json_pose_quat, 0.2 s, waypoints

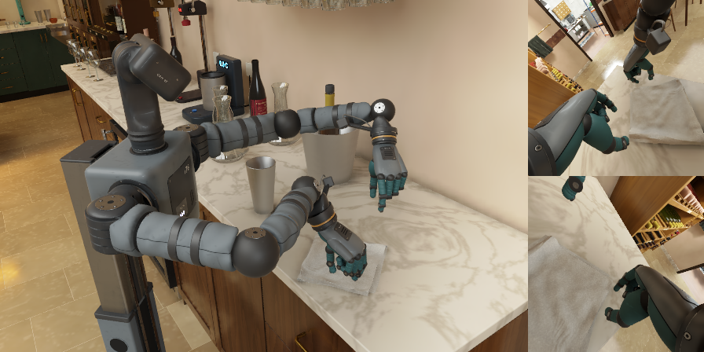R 467 39 54, -10 3 -99, 97 -22 -11, 22, tips 15 21 124, 15 73 126, 6 44 74, -10 40 66, -21 39 59. L 533 208 152, -9 -4 -100, -29 96 -1, 35, tips 15 -12 124, 15 -82 125, 7 -44 74, -10 -40 66, -22 -39 59. Camera 510 -784 716, -23 86 -45, 97 23 -6
{"right": {"position": [0.467, 0.039, 0.054], "rotation": [0.045, -0.779, -0.624, 0.029], "gripper": 0.022, "thumb": [0.015, 0.021, 0.124], "index": [0.015, 0.073, 0.126], "middle": [0.006, 0.044, 0.074], "ring": [-0.010, 0.040, 0.066], "little": [-0.021, 0.039, 0.059]}, "left": {"position": [0.533, 0.208, 0.152], "rotation": [0.046, 0.145, -0.988, 0.011], "gripper": 0.035, "thumb": [0.015, -0.012, 0.124], "index": [0.015, -0.082, 0.125], "middle": [0.007, -0.044, 0.074], "ring": [-0.010, -0.040, 0.066], "little": [-0.022, -0.039, 0.059]}}

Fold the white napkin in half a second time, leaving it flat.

{"right": {"position": [0.488, 0.032, 0.049], "rotation": [0.066, -0.781, -0.620, 0.048], "index": [0.015, 0.073, 0.125], "middle": [0.006, 0.044, 0.073]}, "left": {"position": [0.535, 0.241, 0.153], "rotation": [0.016, 0.167, -0.986, 0.004], "gripper": 0.036, "middle": [0.007, -0.044, 0.073], "ring": [-0.010, -0.040, 0.065], "little": [-0.021, -0.040, 0.060]}}
